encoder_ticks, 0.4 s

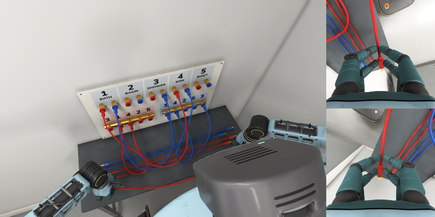R joints 79 94 -107 137 68 -70 20, 293 -321 119, 1 0 -100, 89 46 1, 3, tips 18 -7 131, 19 12 132, -19 11 131, -19 -14 130. L joints 73 91 -101 139 68 -72 29, 289 304 126, 0 0 -100, -93 38 0, 3, tips 19 5 131, 19 -14 131, -19 -11 130, -19 13 130. Torso joints 833. Base. Camera 53 144 970, 55 -18 -82, -29 -96 1
2942,3112,828,3609,2827,1250,2274,3,18,-7,131,19,12,132,-19,11,131,-19,-14,130,2883,3089,898,3634,2827,1229,2378,3,19,5,131,19,-14,131,-19,-11,130,-19,13,130,833,0,0,2048

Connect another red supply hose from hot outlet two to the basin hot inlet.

3021,2993,938,3645,2971,1106,2177,0,18,16,117,19,-24,109,-19,-22,110,-19,17,111,2981,3086,1033,3641,3017,1071,2125,0,19,-18,117,19,20,110,-19,19,111,-19,-17,112,833,0,0,2048
